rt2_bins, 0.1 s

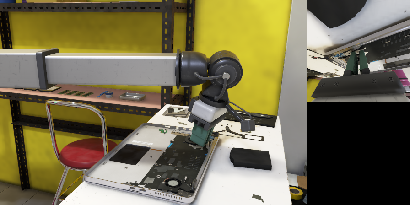R 417 940 29, -23 -15 -96, 57 -82 0, 9. Camera 1028 590 324, -90 33 -28, 35 94 1

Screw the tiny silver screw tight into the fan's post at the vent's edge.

0 130 127 128 129 128 172 229
